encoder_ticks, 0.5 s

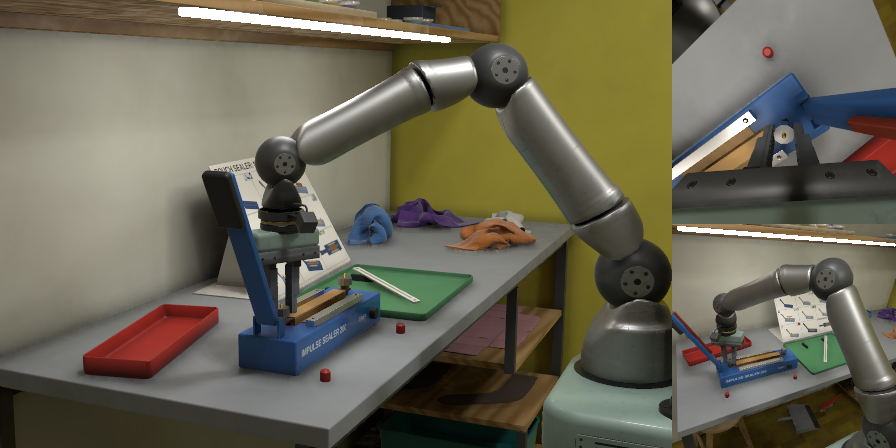R joints -14 31 21 88 -12 63 -111, 524 271 95, 0 0 -100, 52 86 0, 23. Torso joints 387. Camera -116 1472 452, 41 -90 -17, -91 -42 1
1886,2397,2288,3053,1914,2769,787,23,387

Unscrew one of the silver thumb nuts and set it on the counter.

1952,2412,2385,3053,1855,2778,397,33,387
